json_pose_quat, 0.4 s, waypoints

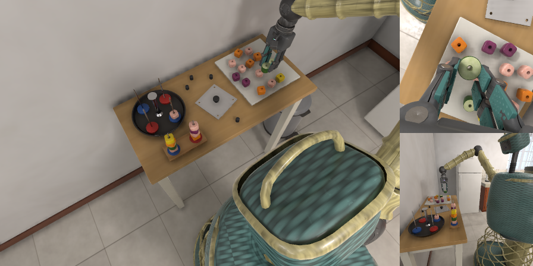R 681 -214 129, -11 18 -98, 86 50 0, 32. Base. Camera 50 148 905, 44 -3 -90, -19 -98 -6
{"arm": {"position": [0.681, -0.214, 0.129], "rotation": [0.095, -0.495, -0.862, -0.052], "gripper": 0.032}, "base": [0.000, 0.000, 0.000]}

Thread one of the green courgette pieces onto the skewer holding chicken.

{"arm": {"position": [0.660, -0.114, 0.152], "rotation": [0.097, -0.495, -0.862, -0.054], "gripper": 0.030}}
